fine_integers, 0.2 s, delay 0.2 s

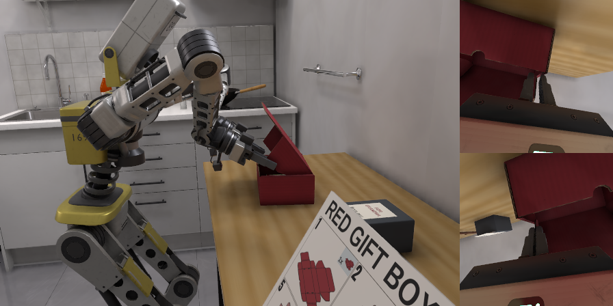R 458 -82 117, 88 -3 -48, 5 100 3, 2. L 436 113 103, 83 0 -56, -1 100 -1, 12. Base. Camera 384 -1099 428, -4 96 -26, 100 3 -4
45846,-8228,11664,719,20692,16,228,43627,11328,10310,-204,21620,-57,1227,0,0,0

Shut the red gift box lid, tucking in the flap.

45882,-8208,11646,723,20694,-26,0,43786,15571,13329,137,23989,14,2427,1,-1,0
